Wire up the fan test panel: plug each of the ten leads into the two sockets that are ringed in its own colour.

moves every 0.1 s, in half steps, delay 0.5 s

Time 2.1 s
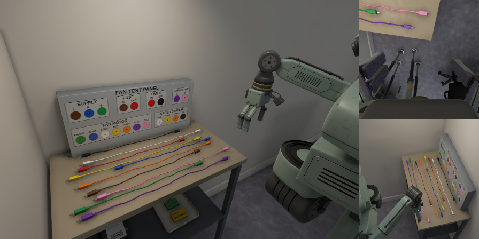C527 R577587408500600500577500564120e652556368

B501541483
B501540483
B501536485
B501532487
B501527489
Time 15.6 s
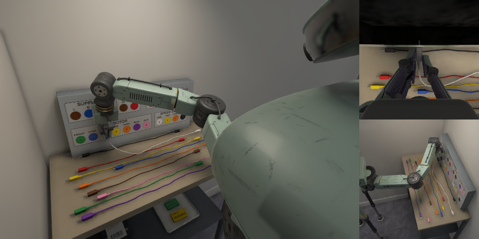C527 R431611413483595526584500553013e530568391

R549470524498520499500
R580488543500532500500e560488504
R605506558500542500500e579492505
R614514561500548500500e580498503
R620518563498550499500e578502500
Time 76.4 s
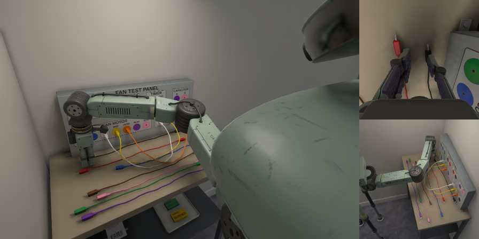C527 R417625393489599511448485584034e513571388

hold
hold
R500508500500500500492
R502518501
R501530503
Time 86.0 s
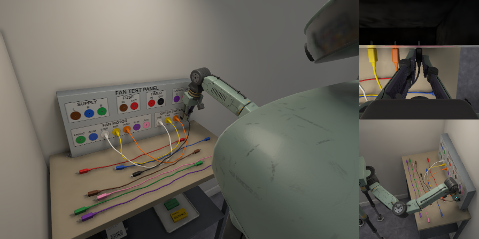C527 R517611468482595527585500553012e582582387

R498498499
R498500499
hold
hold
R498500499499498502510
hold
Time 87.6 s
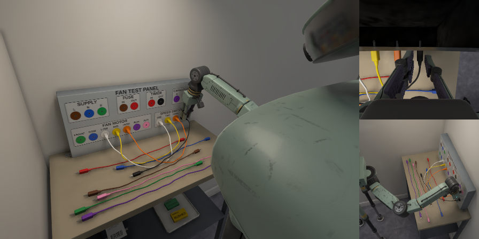C527 R516609468483595525584501554022e581580387

R456504391498434499500e510520497
R453506392497434501500e504522499
R453506392497434501500e494520504
R452504390498434499500e484518509
R453506388498432499500e476514513
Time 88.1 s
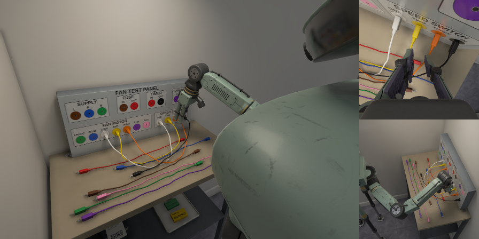C527 R508604450476595518559500581022e587581384

R454506390498432499500e480490510
R454506390498432499500e480484510
R454506390498434499500e462492516
R454508390498434499500e452506521
R455506393498436499500e445508523
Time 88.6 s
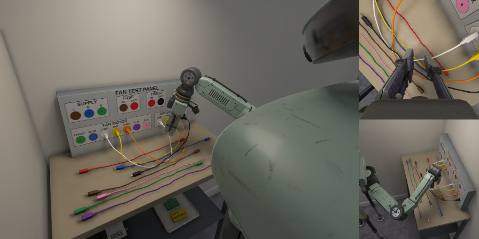C527 R496605422470596502504499600022e587585385

R460508403497444501500e452490517
R473518433497460501500e472478507
R484522461498478499500
R493512483500490500500
hold
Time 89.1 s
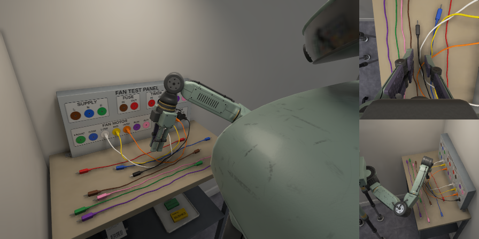C527 R483607390477596484441500581022e579584388

R499500502
hold
hold
R494514511500512500500
R486530521500526500500
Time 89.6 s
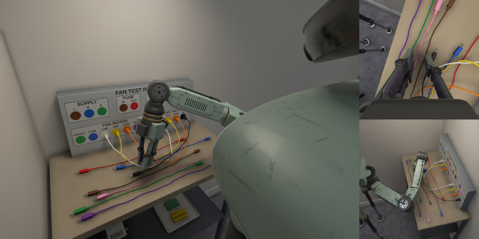C527 R476610374484596477419500558022e571582391

R480544533500538500500
R476552538500544500500e507510498
R480556533499538502500e510512497
R486552521499526502500e507518498
R494540511500514500500
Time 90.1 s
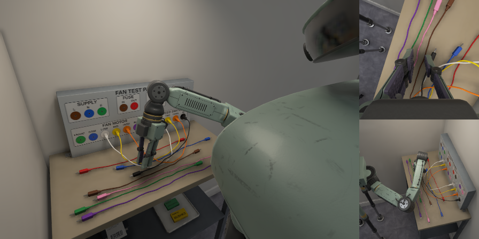C527 R476611375483596477421500561022e571582391

R497530503
R500518500502500501500
R500510500502500501478
hold
hold
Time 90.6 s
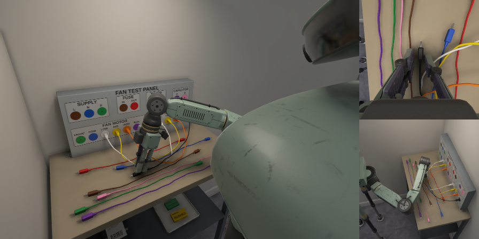C527 R471623383476596483442501581022e573586391

hold
hold
hold
hold
hold
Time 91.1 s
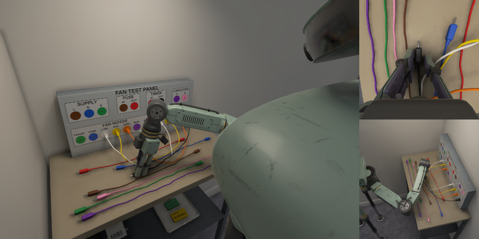C527 R470629384476596484446500584018e574589391

R500476500
R501452503500502500500
R506434519500516500500
R511428540500532500500e513454492
R519434562500548500500e524452487
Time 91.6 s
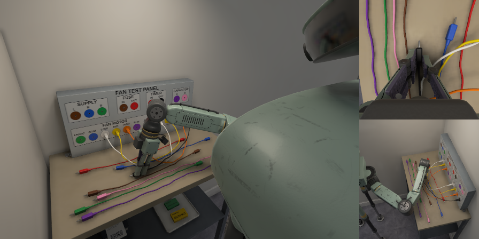C527 R470629384476596484446500584012e574589391

R524448576500558500500e524458485
R527450586499564502500e525458483
R526452583499562502500e521458484
R524452583500562500500e512454485
R524454583501562498500
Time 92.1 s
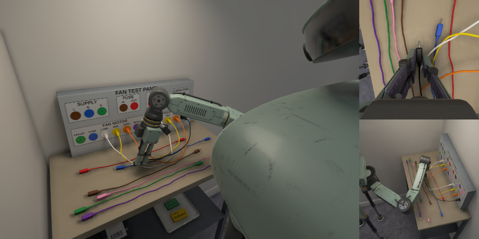C527 R472616388474596487456500590012e574582390

R525452585503564499500
R526452583502564501500
R526454581502564501500e489454490
R528454584502564501500e482450490
R526454583502562501500e474458495
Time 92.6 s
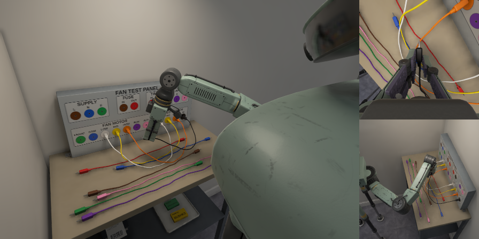C527 R478603409470596502509501600012e580571386

R524456576502556501500e468488508
R519470562501540498500
R514484543501524498500
R507494524
R502498507502504501500
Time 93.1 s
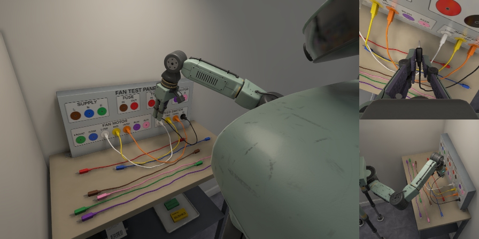C527 R485590431477596518564501577012e577559383

hold
hold
hold
R497500503500498500500
R495500507498498499500
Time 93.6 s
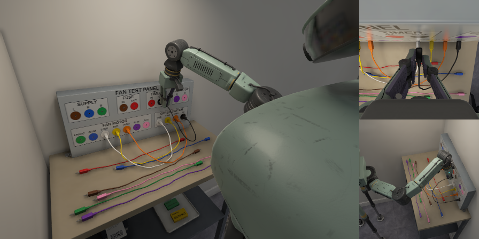C527 R490583445484596525585500553012e571556385

R495500509
R495500509
R495500509
R495500509
R492500510502500501500
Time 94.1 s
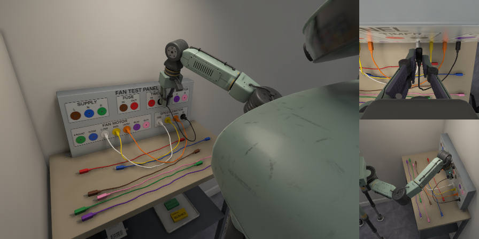C527 R490583446484595525585500553012e571557385

R492502510504500501500
R492502510506500502500
R492502510505500504500
R491502514505498504500
R490502516507498505500
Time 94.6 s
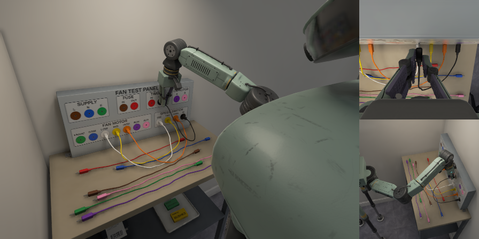C527 R488583448484596524585500553012e568557386

R488504517509500505500
R490504516
R490504516506500506500
hold
R492502510503500503500
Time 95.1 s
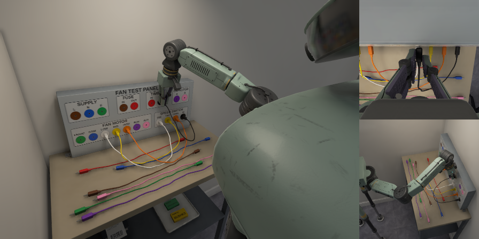C527 R488583449484595526584500554012e567557386

R495502507498500499500
R497500503497500497500
R500500500497500497500
R500500500498500499500
hold
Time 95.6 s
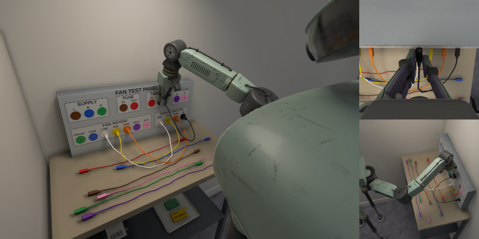C527 R487583450482595527585500553012e568558386

hold
R498502499500500500510
hold
R500500500
hold
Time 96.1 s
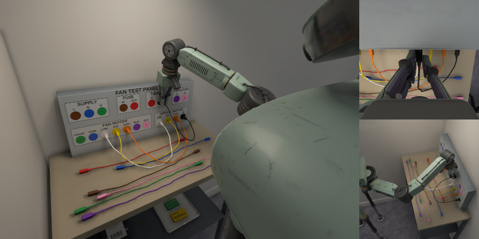C527 R487583450484596525585500553012e566557386

R499490497500498500497
R496470492500496500500e494480494
R490462473500490500500
R478474441500480500500
R467500414500468500500
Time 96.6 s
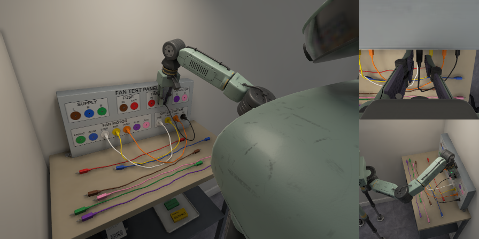C527 R487583450484596525585500553022e566557386

R459522394498458499500e524514498
R456538385498454499500e523520502
R453546380498452499500e517528506
R453548380498452499500e507532511
R455550382497452501500e498532512
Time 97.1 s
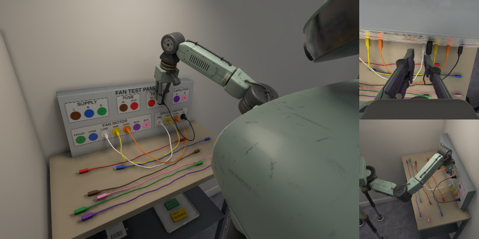C527 R484577441481595523578500562019e566554385

R455550382497450501500e488534515
R455552380498450499500e481534517
R455552382498452499500e468532518
R455552382498452499500e462530518
R453552380497450501500e451530519
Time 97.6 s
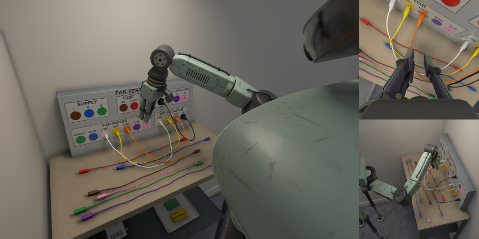C527 R472587411474596514546499589019e571560386

R456550383499452502500e445528517
R456550385500452500500e437524516
R455552382498450499500e423524513
R456552385498452499500
R458548390497454501500
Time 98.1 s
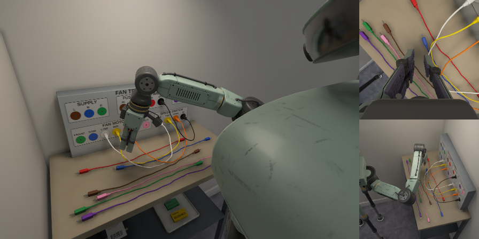C527 R460601380471596501503500600019e565568390

R466546405499462502500
R477542439500476500500
R488532468500486500500e475510500
R496516488
hold
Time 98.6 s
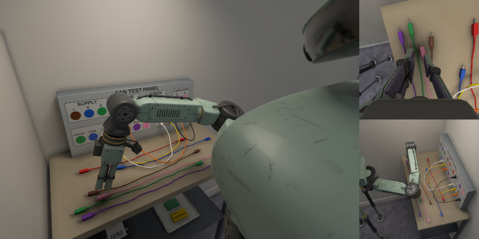C527 R448615349474596489461500592019e547574394

hold
R500500500
R500506500
R498518499
R497528501
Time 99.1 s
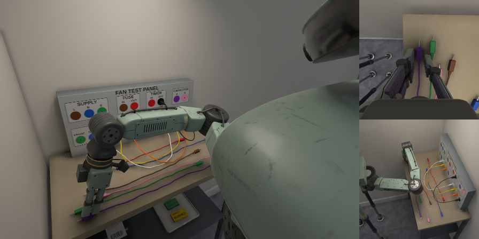C527 R444622338476596485446500584019e534578394

R500528500
R502520501
R500512500
R500506500
R500502500
hold
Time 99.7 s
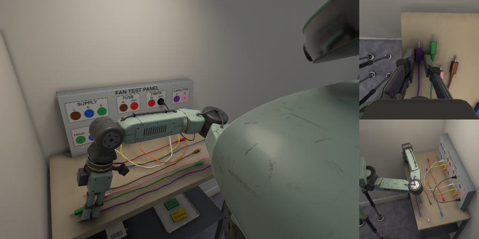C527 R443626338476596484446500584019e534580394

R500500500500500500481
hold
hold
hold
hold
hold
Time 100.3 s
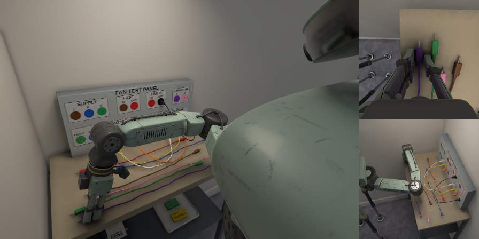C527 R444629338476596484446500584019e535582394

hold
hold
R500474500
R501450504500504500500e501470496
R504440525500514500500e518464498
